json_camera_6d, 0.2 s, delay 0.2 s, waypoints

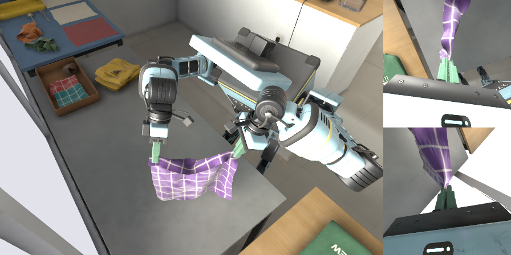R -109 91 758, -14 92 36, 15 38 -91, 2. L 139 76 765, -27 64 72, -11 -76 64, 2. Base. Camera 954, 0 -65 -76
{"right": {"position": [-0.109, 0.091, 0.758], "rotation": [0.978, 0.072, 0.194, 0.153, 0.378, -0.913], "gripper": 0.002}, "left": {"position": [0.139, 0.076, 0.765], "rotation": [-0.958, -0.092, -0.273, -0.108, -0.763, 0.638], "gripper": 0.002}, "base": [0.000, 0.000, 0.000]}

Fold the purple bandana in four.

{"right": {"position": [-0.109, 0.092, 0.758], "rotation": [0.979, 0.072, 0.193, 0.152, 0.381, -0.912], "gripper": 0.003}, "left": {"position": [0.138, 0.076, 0.765], "rotation": [-0.957, -0.093, -0.274, -0.108, -0.763, 0.638], "gripper": 0.003}, "base": [-0.014, -0.058, -0.123]}
